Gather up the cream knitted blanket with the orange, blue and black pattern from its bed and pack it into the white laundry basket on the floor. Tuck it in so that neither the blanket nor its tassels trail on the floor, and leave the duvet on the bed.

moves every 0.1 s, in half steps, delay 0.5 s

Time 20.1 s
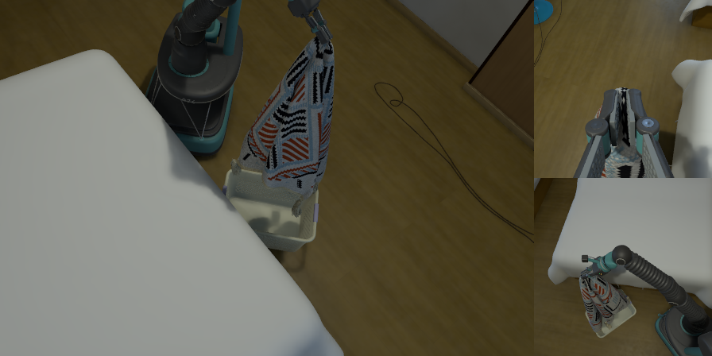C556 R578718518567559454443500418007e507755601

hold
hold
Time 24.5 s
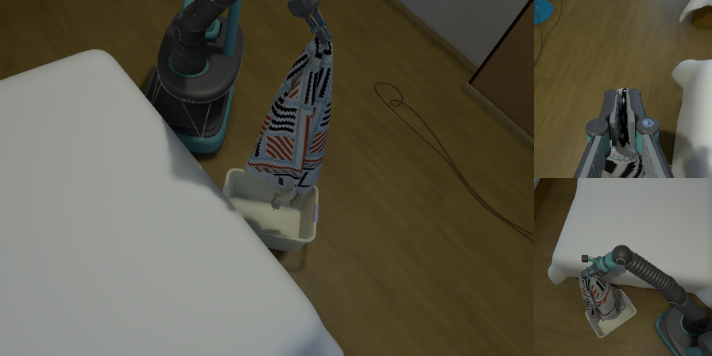C556 R578718518566559454443500418006e507755601

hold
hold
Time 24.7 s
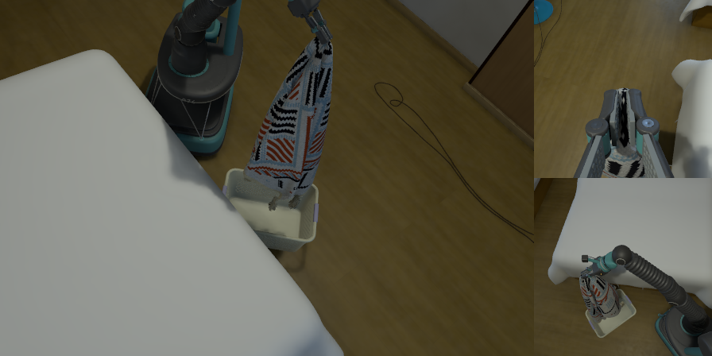C556 R578718518566559454443500418006e507755601

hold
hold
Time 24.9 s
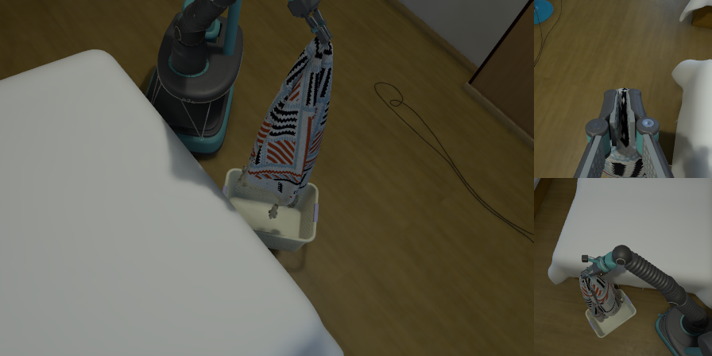C556 R578718518566559454443500418006e507755601

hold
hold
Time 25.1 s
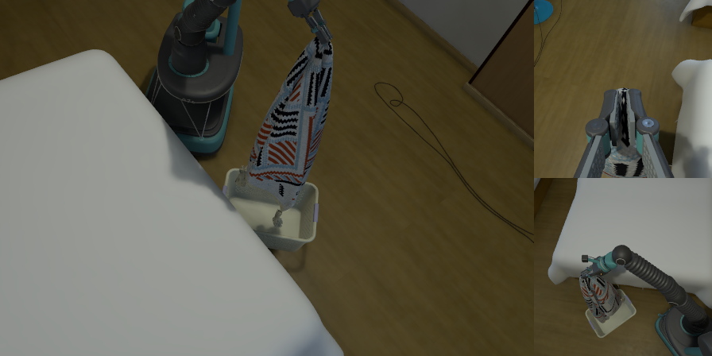C556 R578718518566559454443500418006e507755601

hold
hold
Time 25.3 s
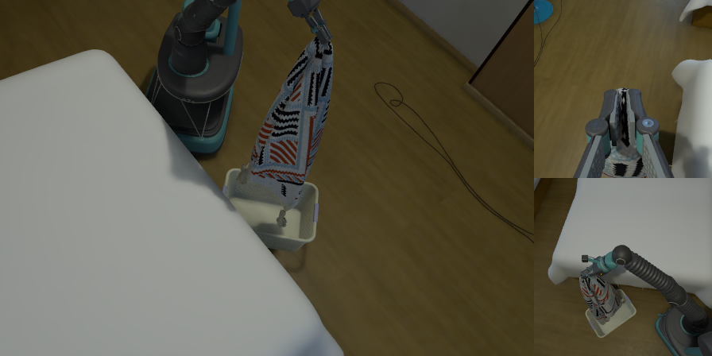C556 R578718518566559454443500418006e507755601

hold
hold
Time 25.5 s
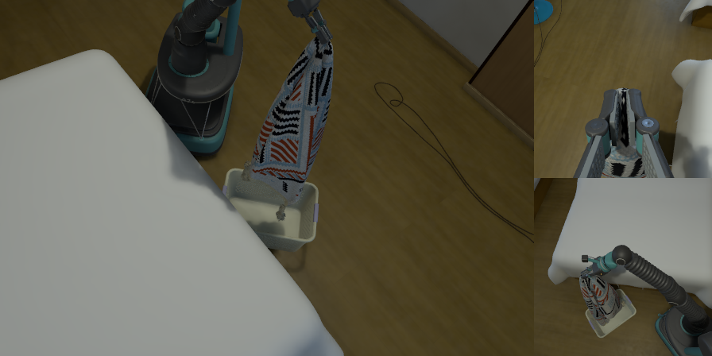C556 R578718518566559454443500418006e507755601

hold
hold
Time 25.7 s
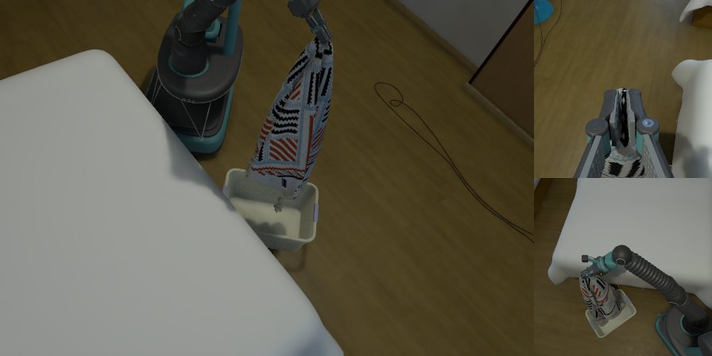C556 R578718518566559454443500418006e507755601

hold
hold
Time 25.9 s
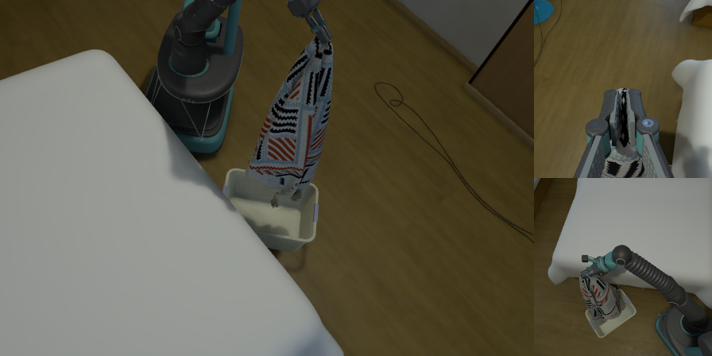C556 R578718518566559454443500418006e507755601

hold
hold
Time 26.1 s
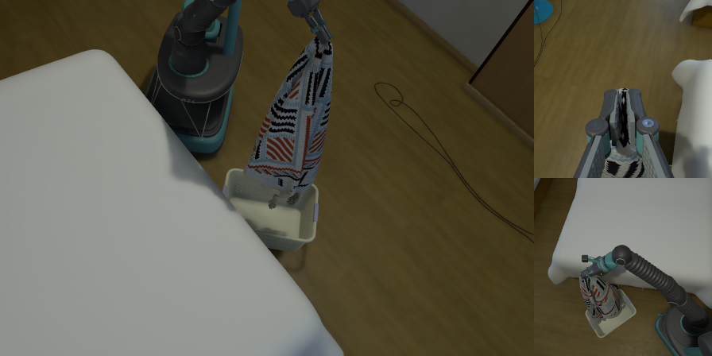C556 R578718518566559454443500418006e507755601

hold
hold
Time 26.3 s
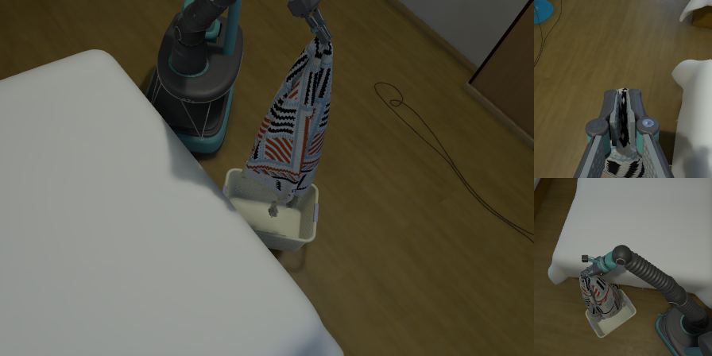C556 R578718518566559454443500418006e507755601

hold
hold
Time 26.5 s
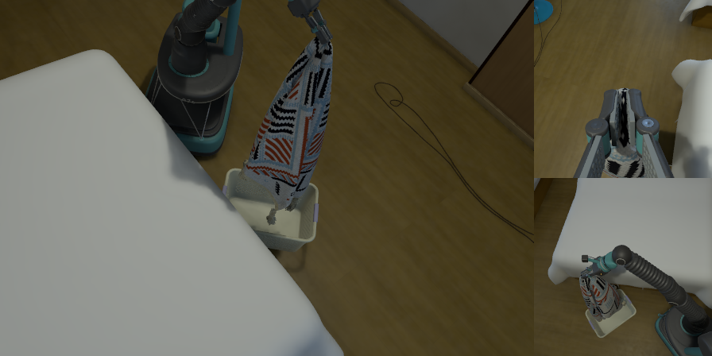C556 R578718518566559454443500418006e507755601

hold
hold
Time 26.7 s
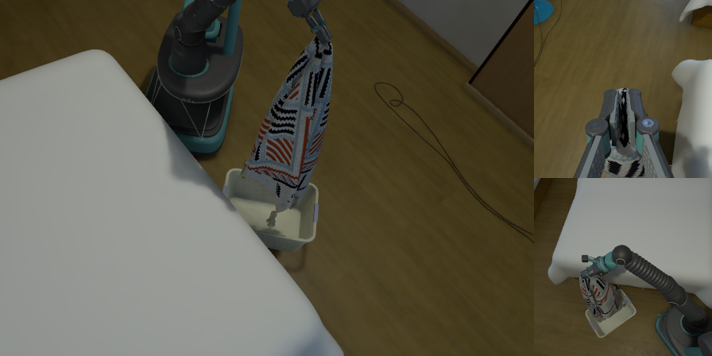C556 R578718518566559454443500418006e507755601

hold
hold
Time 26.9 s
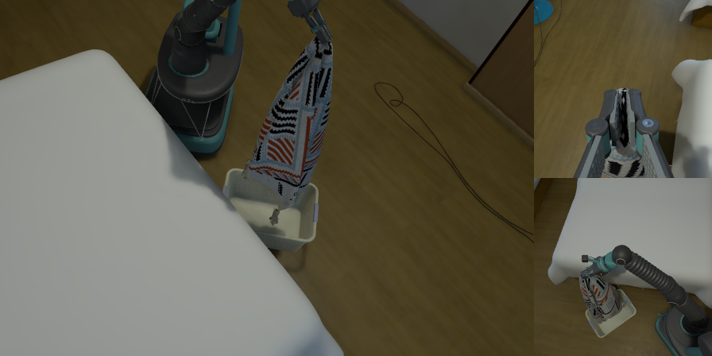C556 R578718518566559454443500418006e507755601

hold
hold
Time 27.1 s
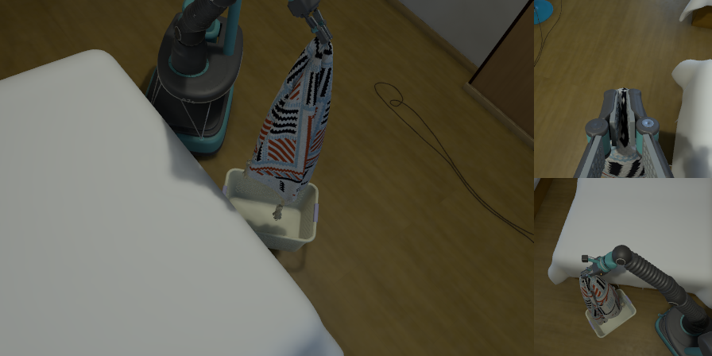C556 R578718518566559454443500418006e507755601

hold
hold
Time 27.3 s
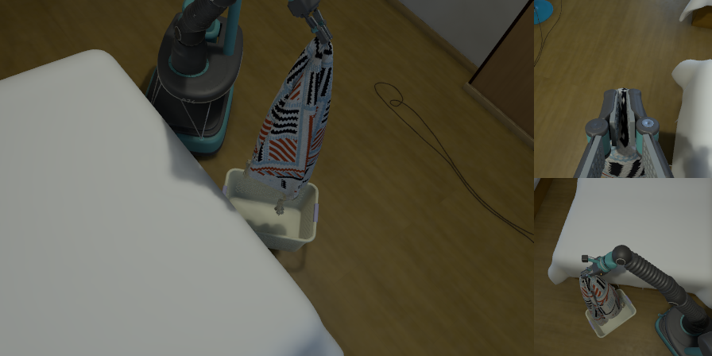C556 R578718518566559454443500418006e507755601

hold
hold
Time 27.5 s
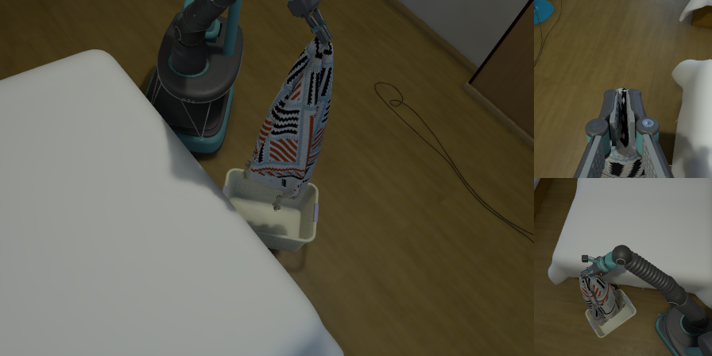C556 R578718518566559454443500418006e507755601

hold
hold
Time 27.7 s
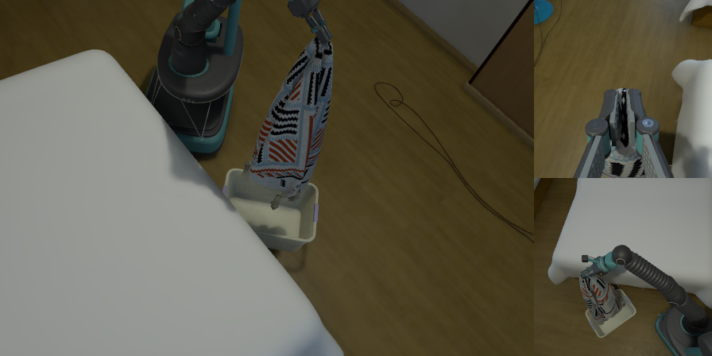C556 R578718518566559454443500418006e507755601

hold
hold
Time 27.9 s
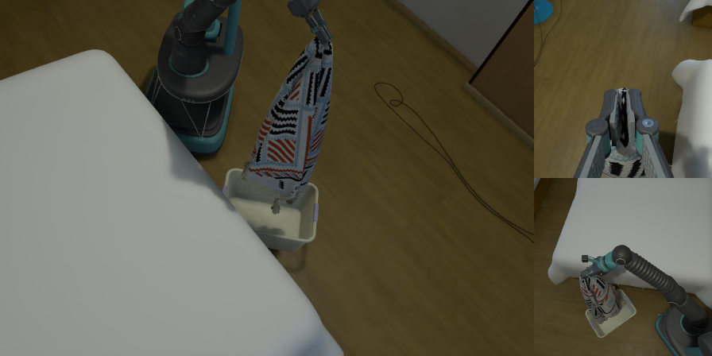C556 R578718518566559454443500418006e507755601

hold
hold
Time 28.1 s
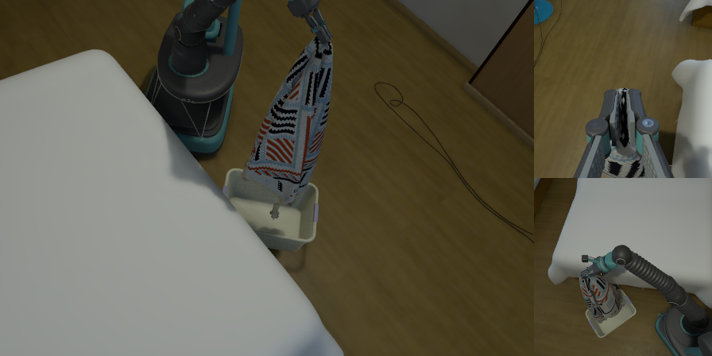C556 R578718518566559454443500418006e507755601

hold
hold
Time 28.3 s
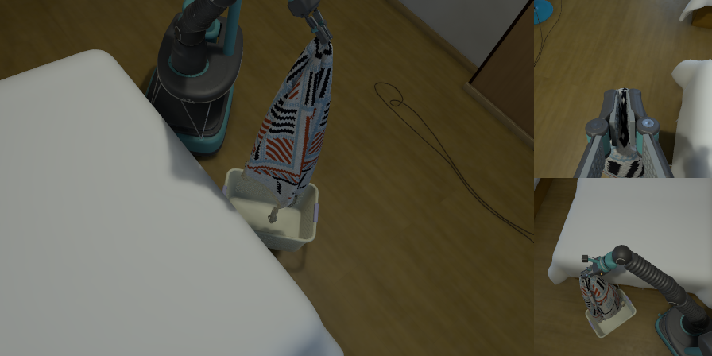C556 R578718518566559454443500418006e507755601

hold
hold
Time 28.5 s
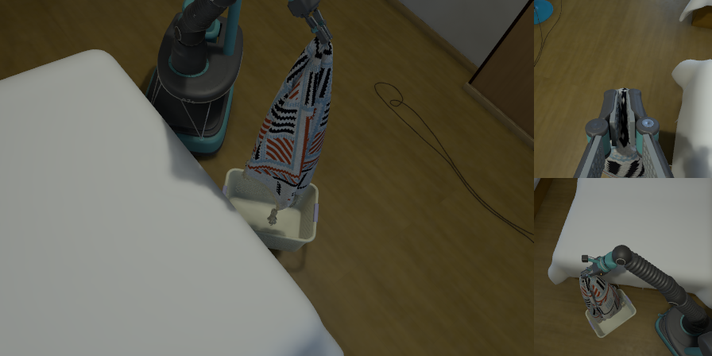C556 R578718518566559454443500418006e507755601

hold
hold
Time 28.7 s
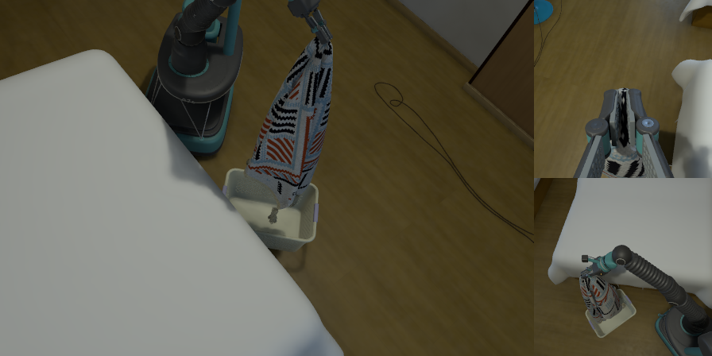C556 R578718518566559454443500418006e507755601

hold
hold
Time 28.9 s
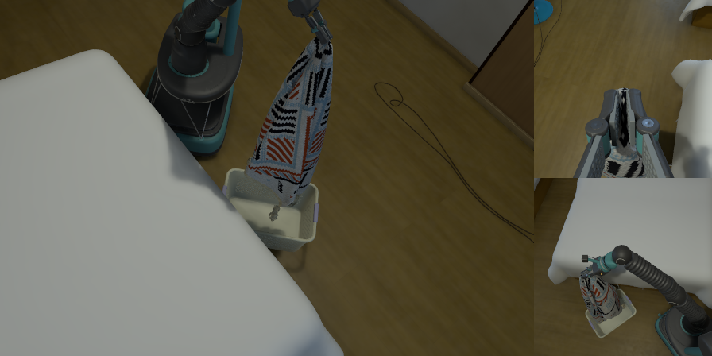C556 R578718518566559454443500418006e507755601

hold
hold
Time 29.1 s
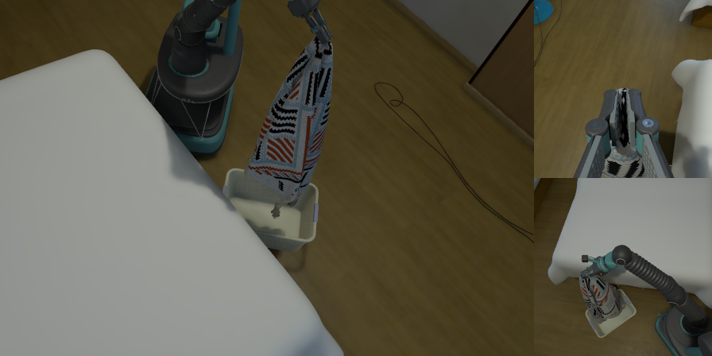C556 R578718518566559454443500418006e507755601

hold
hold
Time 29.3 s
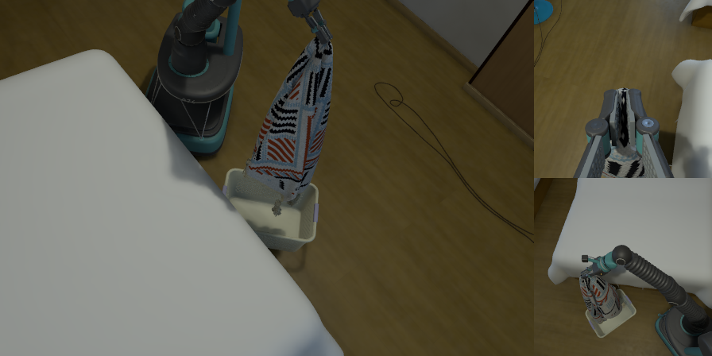C556 R578718518566559454443500418006e507755601

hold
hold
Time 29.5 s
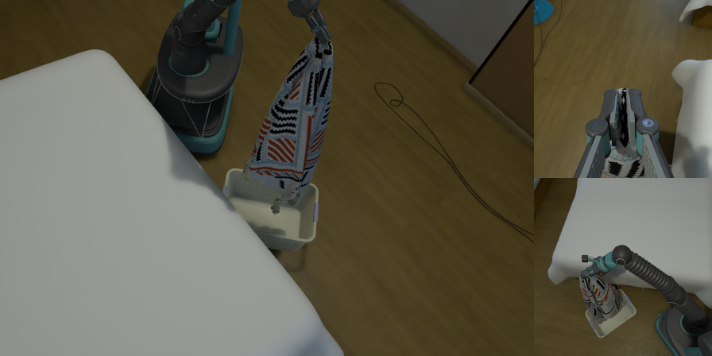C556 R578718518566559454443500418006e507755601

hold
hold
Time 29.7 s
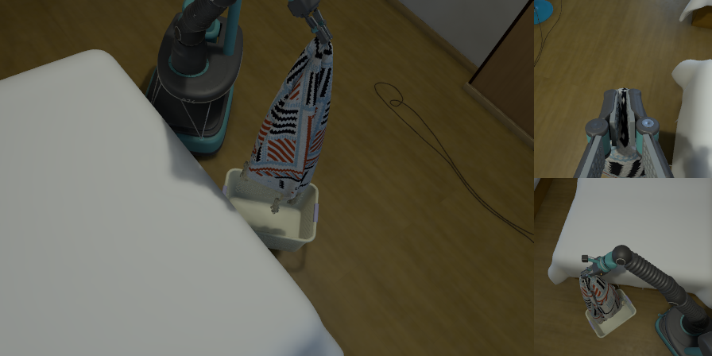C556 R578718518566559454443500418006e507755601

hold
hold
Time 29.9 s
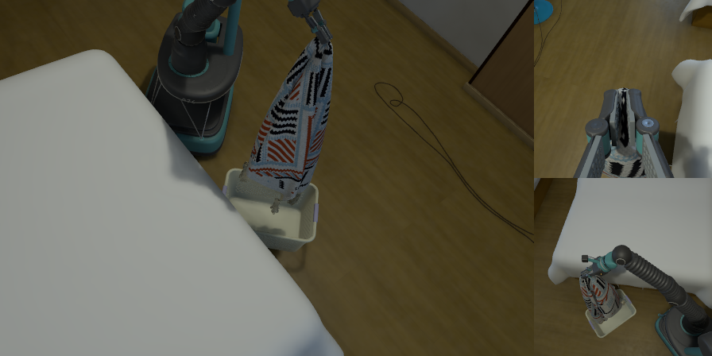C556 R578718518566559454443500418006e507755601

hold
R501502504
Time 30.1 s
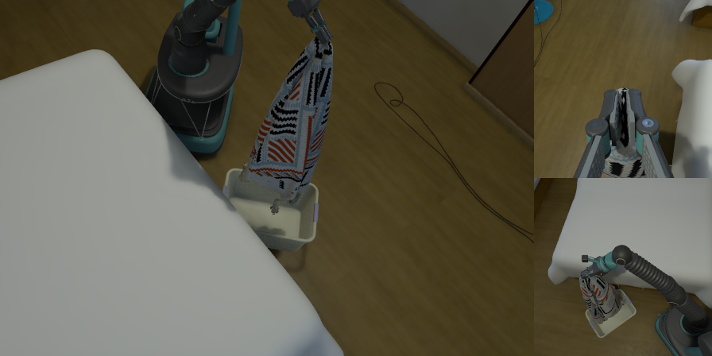C556 R578718518566559454443500418006e507755601

R502508509
R503520516
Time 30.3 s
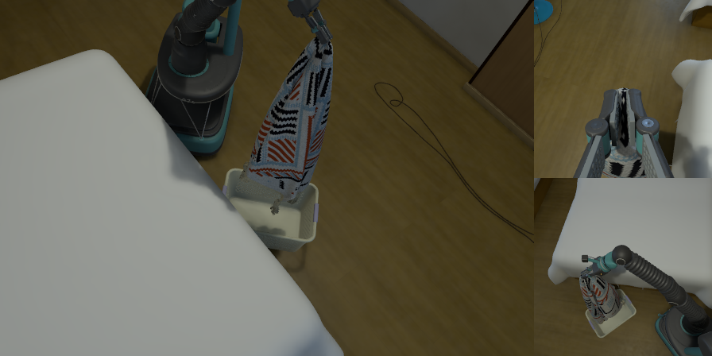C556 R578718518566559454443500418006e507755601

R504534520
R506554523
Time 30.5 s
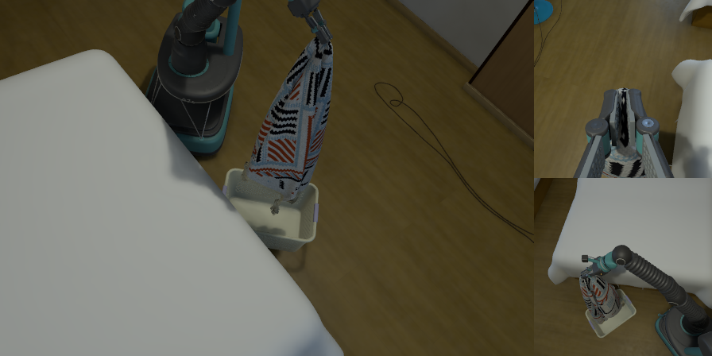C556 R578718518566559454443500418006e507755601

R508570519
R506588511
